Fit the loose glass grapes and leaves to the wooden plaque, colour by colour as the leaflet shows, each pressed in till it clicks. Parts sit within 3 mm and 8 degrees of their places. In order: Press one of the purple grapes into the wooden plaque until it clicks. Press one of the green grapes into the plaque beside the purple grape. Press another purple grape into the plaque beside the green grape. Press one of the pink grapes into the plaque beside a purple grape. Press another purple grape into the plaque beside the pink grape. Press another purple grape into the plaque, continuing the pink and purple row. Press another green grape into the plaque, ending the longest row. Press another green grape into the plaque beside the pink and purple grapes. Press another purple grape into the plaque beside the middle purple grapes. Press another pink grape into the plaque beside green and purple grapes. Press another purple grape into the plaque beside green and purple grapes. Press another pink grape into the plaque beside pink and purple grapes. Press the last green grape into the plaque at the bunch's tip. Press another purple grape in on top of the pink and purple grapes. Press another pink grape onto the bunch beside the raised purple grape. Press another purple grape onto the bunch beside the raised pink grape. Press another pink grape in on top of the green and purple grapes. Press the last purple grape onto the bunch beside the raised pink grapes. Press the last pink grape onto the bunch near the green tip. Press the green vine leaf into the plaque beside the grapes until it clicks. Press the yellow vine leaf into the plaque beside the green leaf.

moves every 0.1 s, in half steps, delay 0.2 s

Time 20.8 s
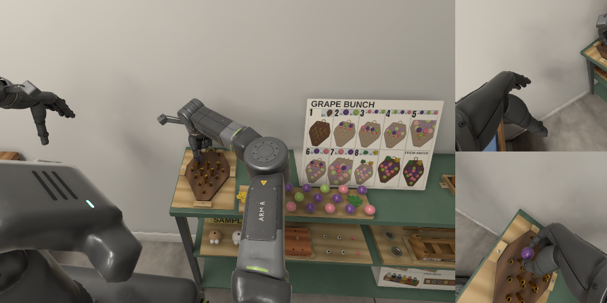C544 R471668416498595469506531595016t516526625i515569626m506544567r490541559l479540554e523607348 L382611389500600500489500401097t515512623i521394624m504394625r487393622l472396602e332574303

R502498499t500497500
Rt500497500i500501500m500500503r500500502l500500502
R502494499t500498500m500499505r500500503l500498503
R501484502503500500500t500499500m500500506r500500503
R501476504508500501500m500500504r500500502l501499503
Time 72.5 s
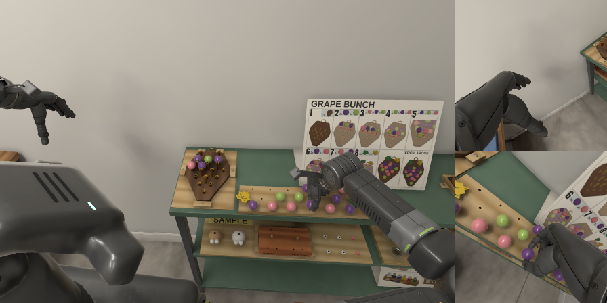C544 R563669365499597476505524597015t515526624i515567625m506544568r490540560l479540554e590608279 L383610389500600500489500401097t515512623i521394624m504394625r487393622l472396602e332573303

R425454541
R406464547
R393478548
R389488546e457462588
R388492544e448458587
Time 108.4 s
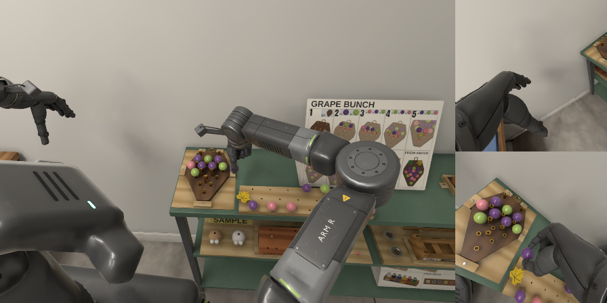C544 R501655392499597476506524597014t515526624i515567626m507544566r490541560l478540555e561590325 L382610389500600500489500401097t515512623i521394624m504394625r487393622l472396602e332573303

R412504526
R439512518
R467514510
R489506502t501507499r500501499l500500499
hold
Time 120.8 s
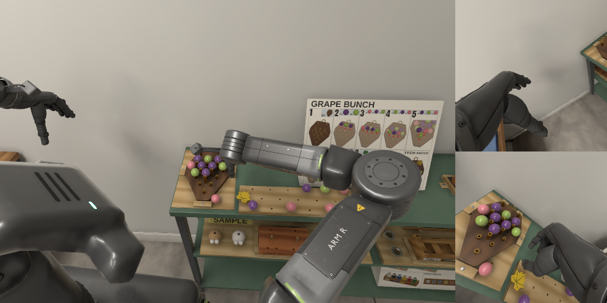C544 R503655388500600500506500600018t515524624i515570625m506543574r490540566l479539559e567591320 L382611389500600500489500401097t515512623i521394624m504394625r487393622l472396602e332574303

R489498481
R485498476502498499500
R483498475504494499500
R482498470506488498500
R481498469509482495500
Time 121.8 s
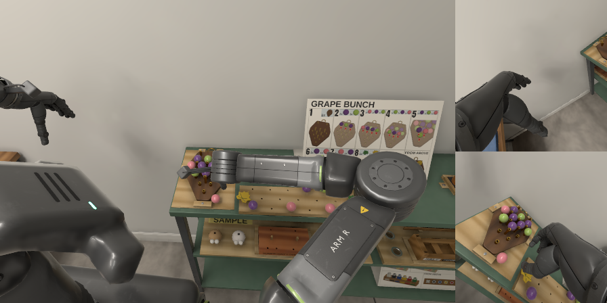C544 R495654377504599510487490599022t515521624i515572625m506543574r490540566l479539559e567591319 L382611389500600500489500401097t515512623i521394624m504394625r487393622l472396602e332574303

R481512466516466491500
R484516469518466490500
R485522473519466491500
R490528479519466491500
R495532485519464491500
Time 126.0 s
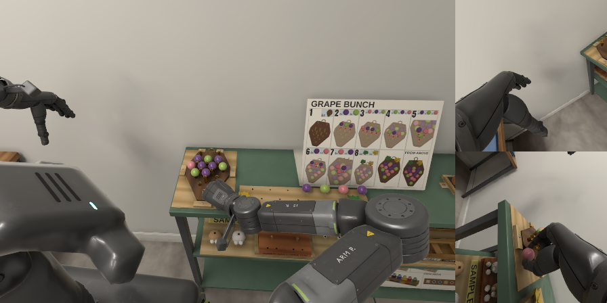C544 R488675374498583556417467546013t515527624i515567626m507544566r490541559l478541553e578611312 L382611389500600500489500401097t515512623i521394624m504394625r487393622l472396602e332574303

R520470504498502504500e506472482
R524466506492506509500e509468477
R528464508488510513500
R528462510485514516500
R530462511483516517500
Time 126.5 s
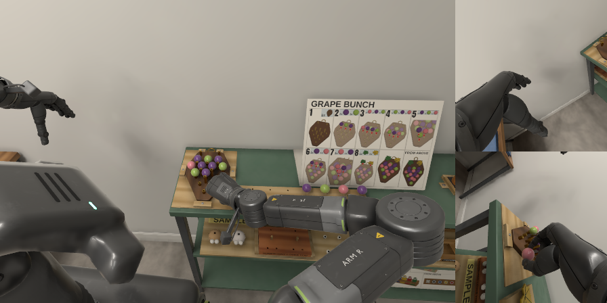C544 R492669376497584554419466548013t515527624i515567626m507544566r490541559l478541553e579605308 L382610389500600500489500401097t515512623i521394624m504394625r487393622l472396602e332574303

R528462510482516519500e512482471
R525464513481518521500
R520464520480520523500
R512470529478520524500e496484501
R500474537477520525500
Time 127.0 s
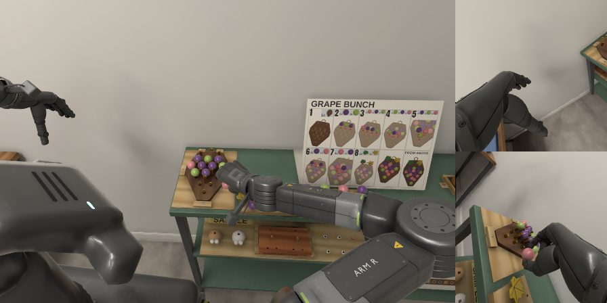C544 R498660378489590543432462563013t515527624i515567626m507544566r490541559l478541553e582600301 L382610389500600500489500401097t515512623i521394624m504394625r487393622l472396602e332573303

R489484539477520525500
R483486541478522527500
R482494540477522525500
R480498538477522525500
R479496537478522524500
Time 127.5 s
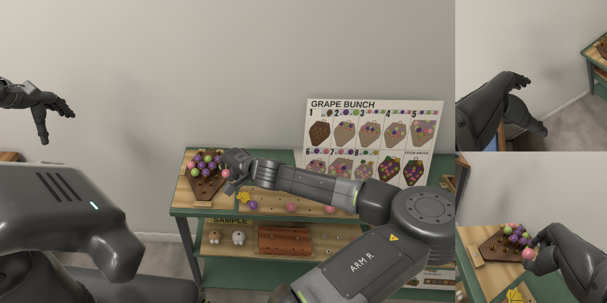C544 R497655386476593528452463580013t515527624i515567626m507544566r490541559l478541553e579597305 L382610389500600500489500401097t515512623i521394624m504394625r487393622l472396602e332574303

R479500534478522524500
R481498533478520524500
R485500529481518524500
R490500522484518522500e486504520
R496508511484516519500
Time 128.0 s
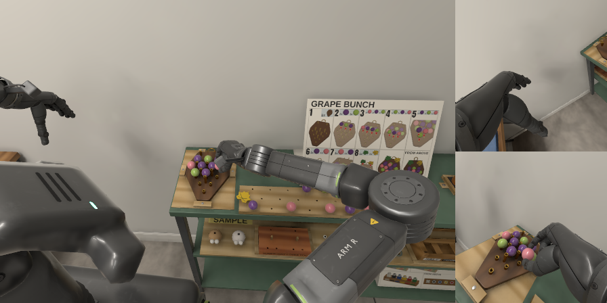C544 R492656395460591516475473593013t515527624i515567626m507544566r490541559l478541553e573597314 L382611389500600500489500401097t515512623i521394624m504394625r487393622l472396602e332574303

R500510503485514516500
R502512499486512515500
R502506499491510511500
R503502500495506507500
R502498499
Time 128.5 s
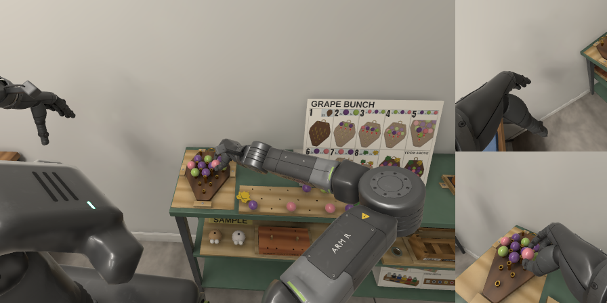C544 R490657398448585510491483598013t515527624i515567626m507544566r490541559l478541553e572599317 L382611389500600500489500401097t515512623i521394624m504394625r487393622l472396602e332574303

hold
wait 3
R502498496
hold
hold
Rt502506499i501493498m500501500r500501500
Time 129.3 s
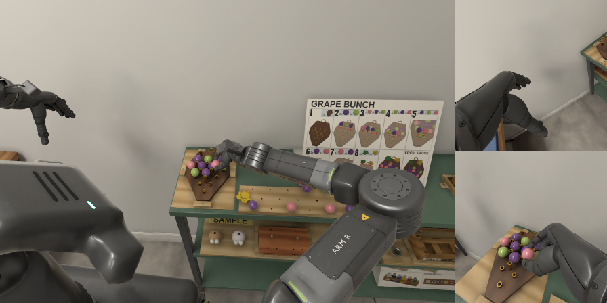C544 R490658398446584509494485599013t515527624i515567626m507544566r490541559l478541553e572600317 L382611389500600500489500401097t515512623i521394624m504394625r487393622l472396602e332574303

hold
hold
R500518497
R500536497
R502544499
R502532499
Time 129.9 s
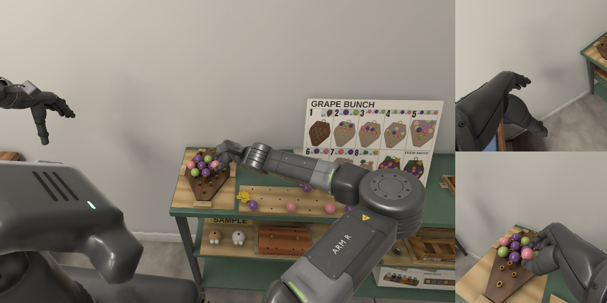C544 R490659398446584509494485599014t516526625i515566625m507544566r490542559l478541553e572600317 L382610389500600500489500401097t515512623i521394624m504394625r487393622l472396602e332574303

R502524499
R500518497
R500510497t499507499
hold
hold
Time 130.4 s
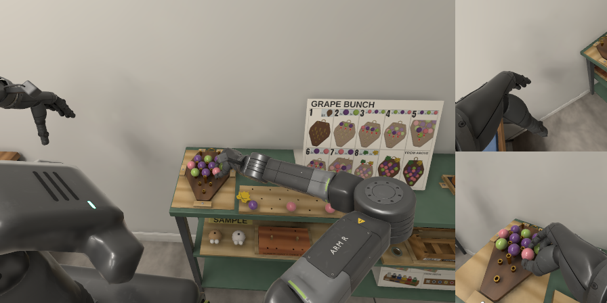C544 R490667398446584509494485599014t516526625i515566625m507544566r490542559l478541553e572607318 L382611389500600500489500401097t515512623i521394624m504394625r487393622l472396602e332574303

hold
Rt500503499i500497499
Rt501500500i500499500
Rt500499500i500501500
Rt500498500i500502500
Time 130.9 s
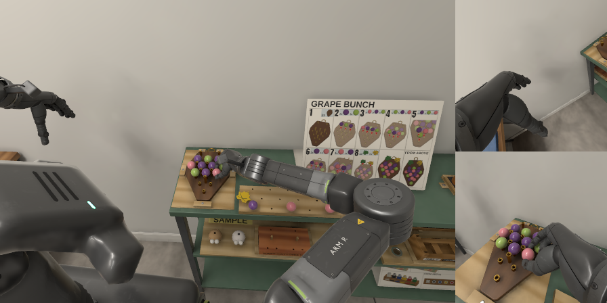C544 R490668398446584509494485599014t515526625i515567625m507544566r490542559l478541553e573608318 L382611389500600500489500401097t515512623i521394624m504394625r487393622l472396602e332574303

Rt500498500i500502500
Rt500497500i500503500
Rt500496500i500503500m500499503r500500502l500499502
Rt500498500m500499505r500498503l501498503
Ri500502500m500500506r500498504l501498503
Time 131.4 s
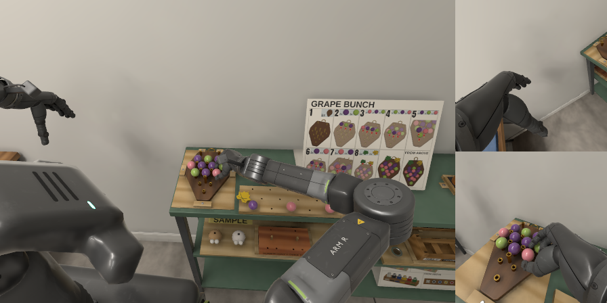C544 R490668398446584509494485599019t515523625i515570626m507544566r490542559l478541553e573608318 L382611389500600500489500401097t515512623i521394624m504394625r487393622l472396602e332574303

Rm500500505r500498503l501499503
R504494499t500500499i499502500m500500502r500500502
R509488498i499503500m500500502r500500502
R509482498499498493500i499502500l500500501
R506478498494498481500i501500500r500500502l500500501e481442511
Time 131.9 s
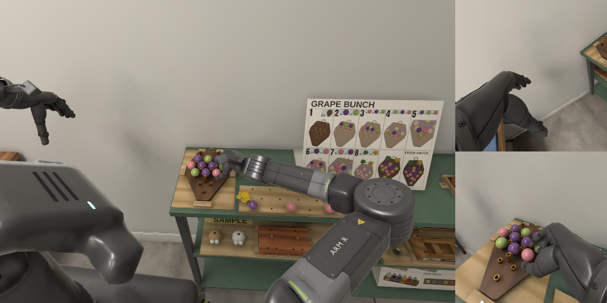C544 R490668398446584509494485599021t515522624i515572625m507543573r490540564l479538558e573608318 L382611389500600500489500401097t515512623i521394624m504394625r487393622l472396602e332574303

R500478500491498471500t500505500i500494500l500501502e463426521
R496484501488500465500t500511500i500488500e458434525
R490490504488498465500t500511500i500488500e455456531
R489492502488498465500t500505500i500497500e455472534
R489494502488498465500t501509498i502489497m500500499r500501499l500500499
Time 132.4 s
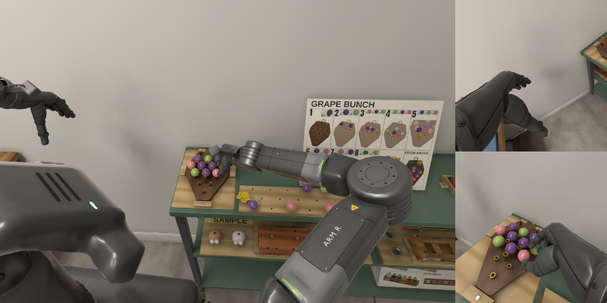C544 R491664398463593503491493599011t515528624i515565626m507544574r490540566l479539560e568596321 L382610389500600500489500401097t515512623i521394624m504394625r487393622l472396602e332574303

R489492502488498465500t500499500i500497500m499500500r500501500
R489496502488498465500t500502501
R489498502488498465500t500503499i500497499
R490500501491498471500t502521492i504480491m500500497r500500497l500500498
R494502500t500502500i500499500m501500500r500499500l500500501
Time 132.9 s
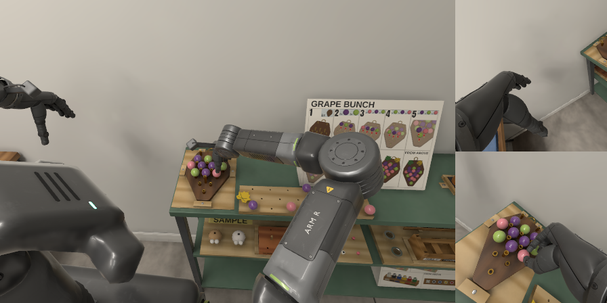C544 R489663398491599493489506599002t515534624i516558625m506544574r490541566l479539559e556588329 L382611389500600500489500401097t515512623i521394624m504394625r487393622l472396602e332574303

R502506499t500508498i500494498m500500499r500500499l500500499
R503512497t500500501i498500500m500500497r500500497l501501497
R503518497t500495502i499506502m500500501r500500501l500500501
R502528496i498508503l500500502e494510508
R502532496i498508502m500500502r500500502l500499502e494510508
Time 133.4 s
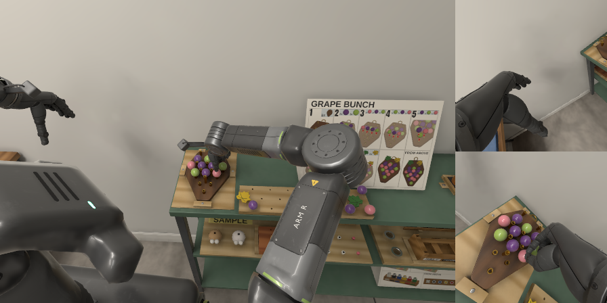C544 R488664399501599490489510599000t515540623i517552623m506544571r490540563l479540557e549586332 L382610389500600500489500401097t515512623i521394624m504394625r487393622l472396602e332574303

Rt501498501m500500501r500500501l500500501
hold
Rt502497501
Rt503497501
R506522498t503494501i499504501
R506506498t503492501i499505500
R506486495t503492501i499504500
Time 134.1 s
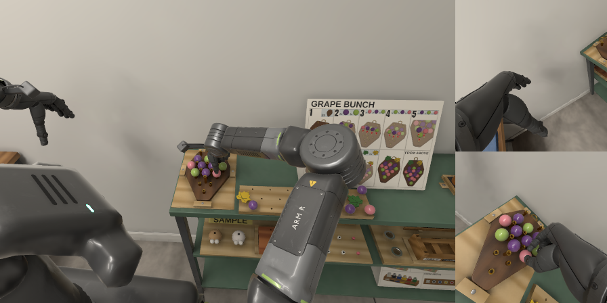C544 R488666399501600490489510599001t514536624i515561626m506544574r490540566l478539560e548586333 L382610389501600500489500401097t515512623i521394624m504394625r487393622l472396602e332574303

R508468493t502487500i500505499
R514454485t500488500i500509500
R535466461503504500500t499493500i500508500e532474464
R557482437504506499500i500505500e559482446
R571494423506508500500t499501500e583510436
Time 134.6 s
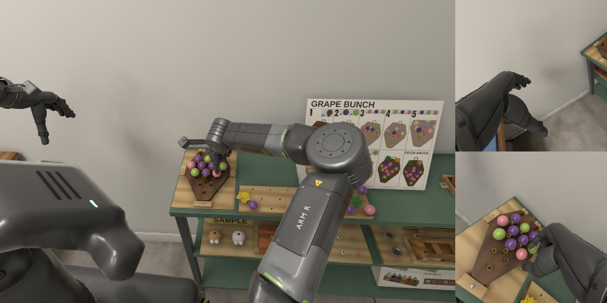C544 R490660397501599490489510599021t516521625i515570626m506544574r490540566l478539560e550584331 L382611390500600500489500401097t515512623i521394624m504394625r487393622l472396602e332574303

R575498419506510500500e587522430
R577500420506512500500e582524424
R572502422506510500500e581540419
R569508424507510499500
R564516431507510499500
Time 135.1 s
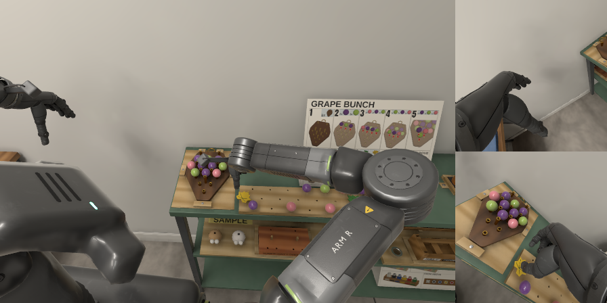C544 R507659379500600495497505600022t515521625i515573626m506544574r490540566l478539560e568585315 L383611389500600500489500401097t515512623i521394624m504394625r487393622l472396602e332574303

R546524449506510500500e542544445
R526526469503508500500e528546471
R511520488e512530492
hold
R500500500500500500500
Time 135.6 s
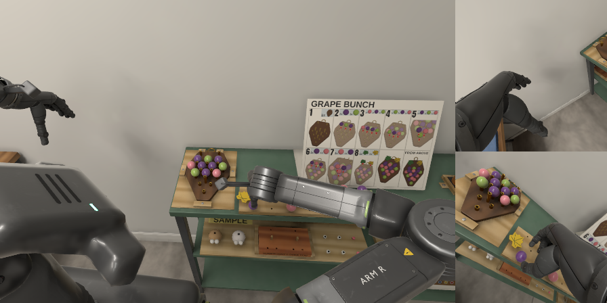C544 R519664367500600500505500600022t515521625i515573626m506544574r490540566l478539560e582597299 L383610389500600500489500401097t515512623i521394624m504394625r487393622l472396602e332574303

hold
hold
R500516500
R498532501
R500540500
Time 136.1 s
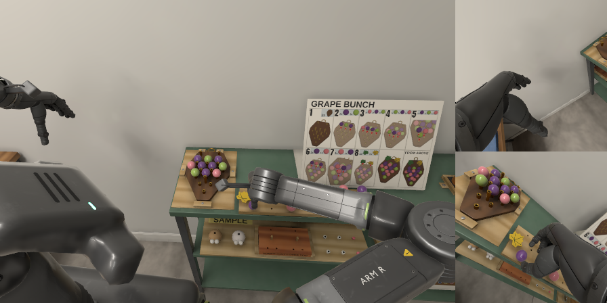C544 R519665367500600500505500600022t515521625i515573626m506544574r490540566l478539560e582599299 L382610389500600500489500401097t515512623i521394624m504394625r487393622l472396602e332574303

R500532500t500504500i500497500
R500522500t500509500i500491500
Rt500502500i500497500
Rt500507499i501493499m500500498r500500498l501500498
Rm500500497r500500497
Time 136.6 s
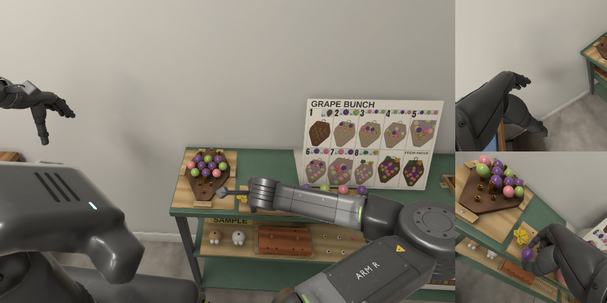C544 R519673367500600500505500600015t515526625i515568626m506543574r490540566l478539560e582602301 L382610389500600500489500401097t515512623i521394624m504394625r487393622l472396602e332574303

Rt500507499i500494499m500500497l501500497
Ri500494499m500500497r500500497
Rm500500497r500500497l500500498
R500494497m500500497l500500498
R500484497m500500497r499501498l500500498
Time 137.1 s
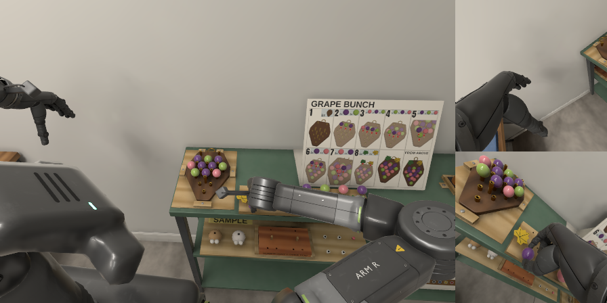C544 R518673367500600500505500600014t515527625i515568626m507544570r491540562l479539557e582602301 L382610389500600500489500401097t515512623i521394624m504394625r487393622l472396602e332574303

R500472500
R497464503
R490458506r500501499l500501499e491474505
R478450514e483464517
R460444527
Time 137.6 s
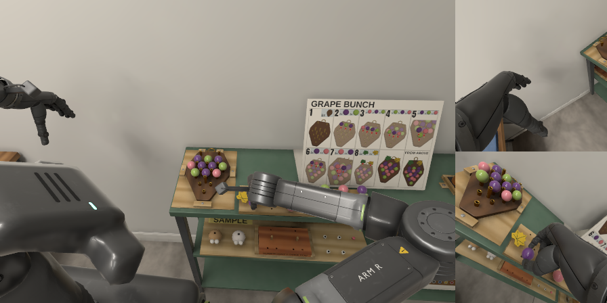C544 R518667367500600500505500600014t515527625i515568626m507544567r490541560l479540554e582601300 L382610389500600500489500401097t515512623i521394624m504394625r487393622l472396602e332574303

R438442538
R419454547
R406474550e420460588
R399490551500502500500
R396496551
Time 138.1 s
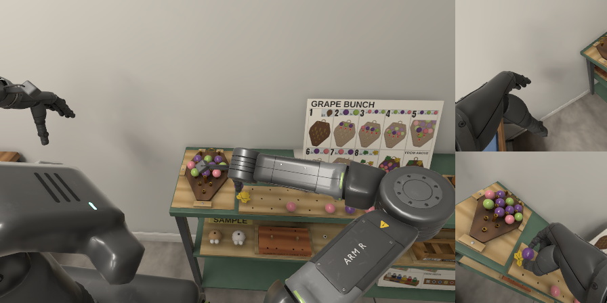C544 R505656375500600500505500600014t515527625i515568626m507544567r490541559l478540554e574591311 L382610389500600500489500401097t515512623i521394624m504394625r487393622l472396602e332574303

R400498547
R402500545e407494567
R418506537501502502500e418496552
R443512526
R469512513
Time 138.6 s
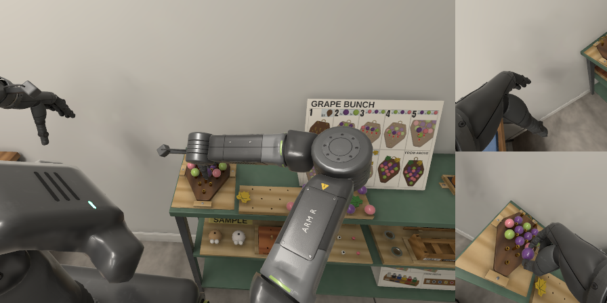C544 R480655388500600499506501600014t515527625i515568626m507544567r490541559l478540554e552587331 L382611389500600500489500401097t515512623i521394624m504394625r487393622l472396602e332574303

hold
R500500500
hold
hold
R502520499
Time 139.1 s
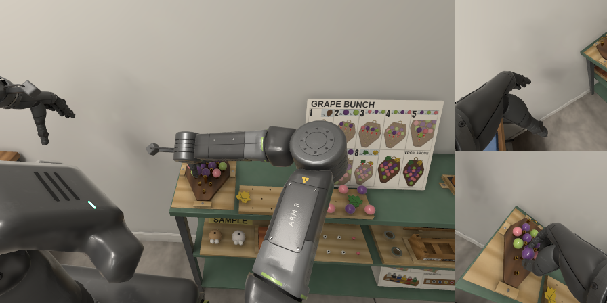C544 R474658391500600500507500600014t515527625i515568626m507544567r490541559l478540554e543587336 L382610389500600500489500401097t515512623i521394624m504394625r487393622l472396602e332574303

R502540499
R502546496
R500534497
R502524499
R503518497
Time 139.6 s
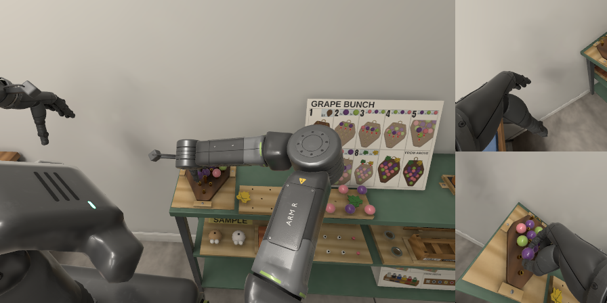C544 R474665391500600500506500600014t515527625i515568626m507544567r490541559l478540554e543591338 L382611389500600500489500401097t515512623i521394624m504394625r487393622l472396602e332574303

R503510497
hold
hold
hold
R502506499t501516495i502484495
R502514499t503529489i505472489
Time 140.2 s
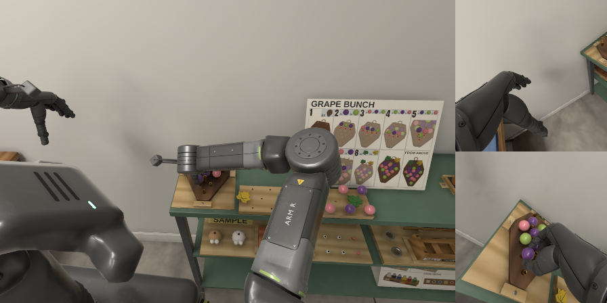C544 R474668391500600500507500600014t515527625i515568626m507544567r490541559l478540554e543593339 L382611389500600500489500401097t515512623i521394624m504394625r487393622l472396602e332574303

R502522499t505540481i508461480m500501499r500501499l500500499e494508505
R500528497t505540481m500501498r500501498l500501498
R499528496m500501497r500501498
R503526497r500501498
Rl500500499
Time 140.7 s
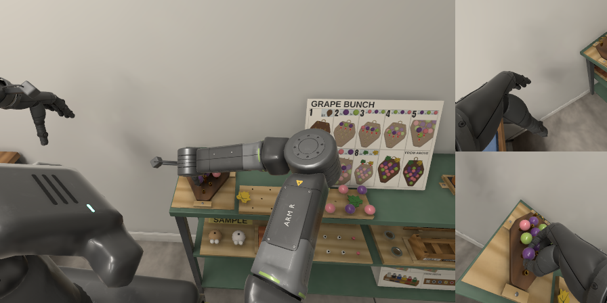C544 R473670391499600501507499600012t513528624i515566625m507545565r490542558l478541552e542594339 L382610389500600500489500401097t515512623i521394624m504394625r487393622l472396602e332574303

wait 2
R506512498t503521493i503479493
R506500498t500499500i500499500
R506496498i500501500
R506492498t500499500i500501500
R505472496t500499500i500502500
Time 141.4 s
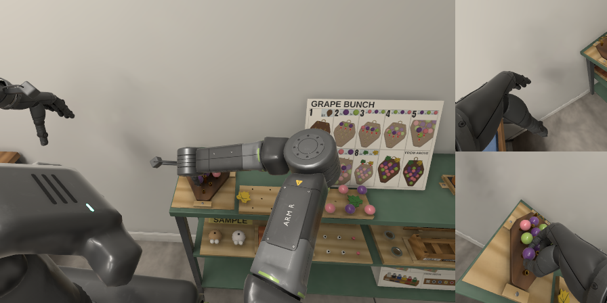C544 R473669391500600501507499600013t513527624i515567625m507545563r490543557l478541551e542594339 L382611389501600500489500401097t515512623i521394624m504394625r487393622l472396602e332574303

R510452494t500498500i500502500
R539444484t501494500i500505500m500499504r500498503l501498502e538464467
R573456474t501495500i500503500m500500506r500497504l501498505
R597472466m500500506r500498507l501498505
R608490462500498500500t501499500m500500506l500500503
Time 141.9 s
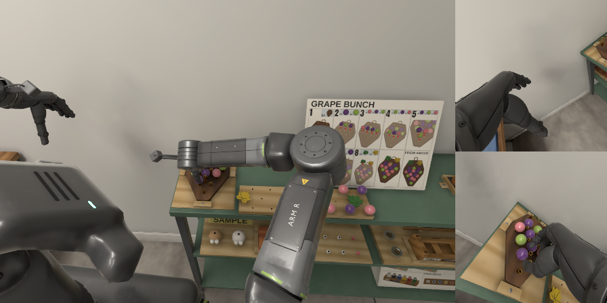C544 R476663390500600500507500600019t513524624i515571625m507545564r490542557l478541552e546590336 L382610389500600500489500401097t515512623i521394624m504394625r487393622l472396602e332574303

R610498463m500499505r500500504l500500502e590508424
R612498461l500500502e585508415
R609498461r500500502
R609498461l501500502
R609498461
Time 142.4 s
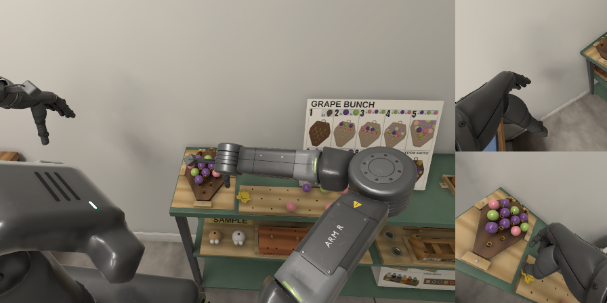C544 R502659382500600500506500600022t515520624i515572625m507543573r490540565l478539557e567590319 L382610389500600500489500401097t515512623i521394624m504394625r487393622l472396602e332574303

R609498461
R608500462e554542395
R608500462e545542393
R603508463499498498500e535554400
R596516467e528564410
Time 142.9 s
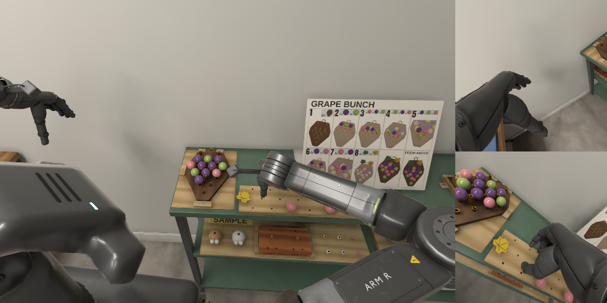C544 R528659372500600500506500600022t515520624i515572625m507543574r490540566l479539559e585599294 L383610389500600500489500401097t515512623i521394624m504394625r487393622l472396602e332574303

R571524475e516550436
R544528486e506526461
R517518496
hold
hold
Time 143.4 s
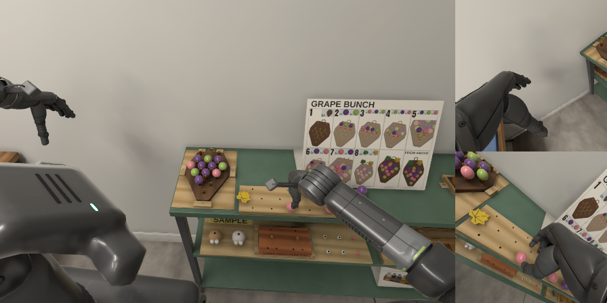C544 R548663365500600500505500600022t515520624i515572625m507543574r490540566l479539559e590610275 L383610389500600500489500401097t515512623i521394624m504394625r487393622l472396602e332574303

hold
hold
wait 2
R497500503
hold
hold
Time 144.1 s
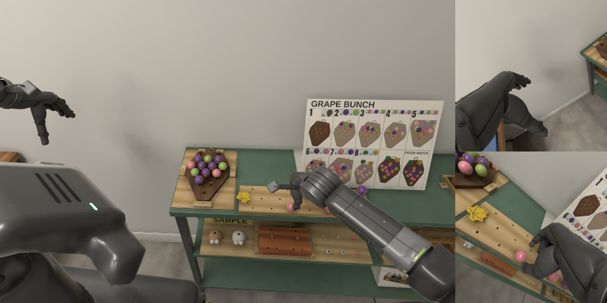C544 R549665365500600500505500600022t515520624i515572625m507543574r490540566l479539559e590611274 L383610389500600500489500401097t515512623i521394624m504394625r487393622l472396602e332574303

hold
R499514498
R499530498
R500540497
R500534497t500502500i500498500
R500520500t500507500i500492500
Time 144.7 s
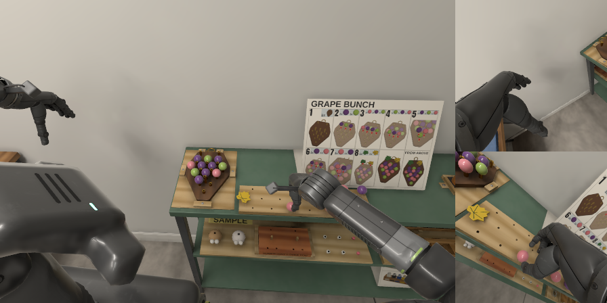C544 R548667365500600500505500600022t515520624i515572625m507543574r490540566l479539559e590611275 L383610389500600500489500401097t515512623i521394624m504394625r487393622l472396602e332574303

R500508500t500511500i500489500
Rt500501500i500499500
R499500498t501503499i501496498m500500499r500500498l500500499
Ri501496498m500500497r500500497l500500497
Rt501506499i501494499
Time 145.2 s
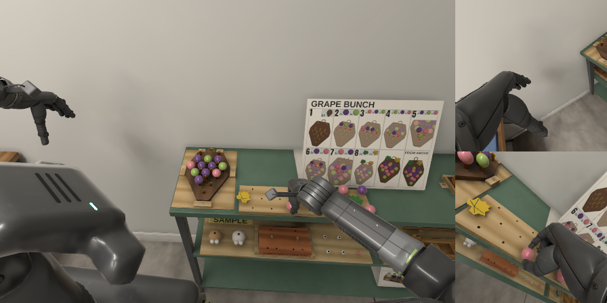C544 R549672365500600500505500600014t515526624i515567626m507543574r490540566l479539559e590612275 L383610389500600500489500401097t515512623i521394624m504394625r487393622l472396602e332574303

Rm500500497r500500497l500500497
R500494500m500500497r500500497l500501498
R500484500m500500497
R498472501t500505499m500500497r500501498l500501498
R496464501
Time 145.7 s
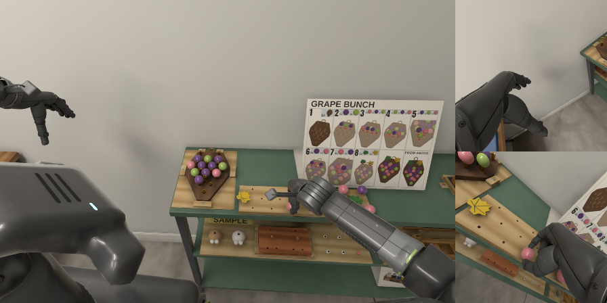C544 R548672365500600500505500600014t515526624i515567625m507544570r490540562l479539555e590612276 L383610389500600500489500401097t515512623i521394624m504394625r487393622l472396602e332574303

R487458509
R470450521
R447448533
R419450541e476446585
R398462544e466436598
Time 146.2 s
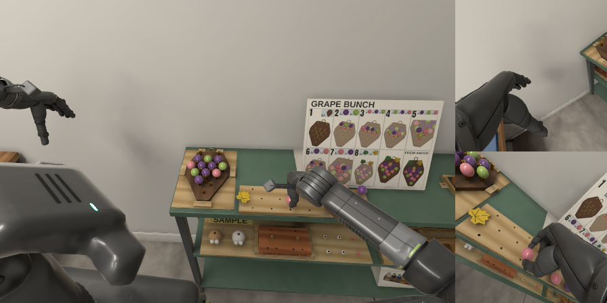C544 R546664367500600500505500600014t515526624i515567625m507543567r490541560l478540553e590609278 L383610389500600500489500401097t515512623i521394624m504394625r487393622l472396602e332574303

R384476543
R381488540500502500500
R380492538
R382492538e426464604
R382494538e418466598
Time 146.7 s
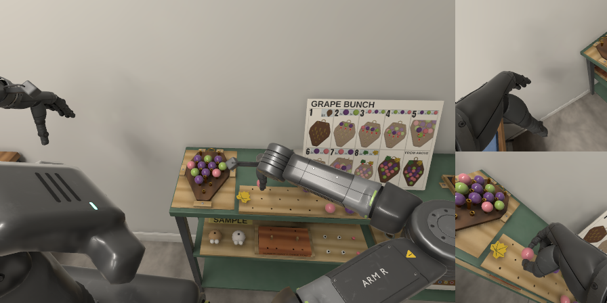C544 R522656377500600500505500600014t515526624i515567625m507543567r490541560l478540553e581596302 L382610389500600500489500401097t515512623i521394624m504394625r487393622l472396602e332574303

R384496537e411470590
R385498536
R403504531501502502500
R430512521
R462512511
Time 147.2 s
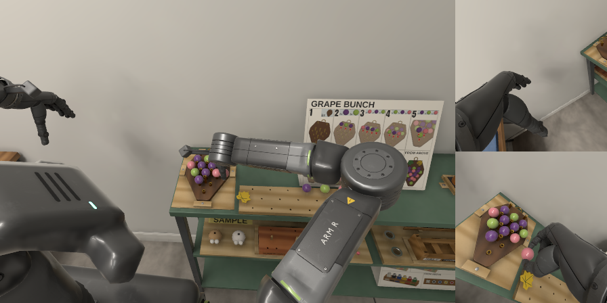C544 R493655387501600500506500600014t515526624i515567625m507543567r490541560l478540553e560589325 L382611389500600500489500401097t515512623i521394624m504394625r487393622l472396602e332574303

hold
hold
R503498497
hold
hold
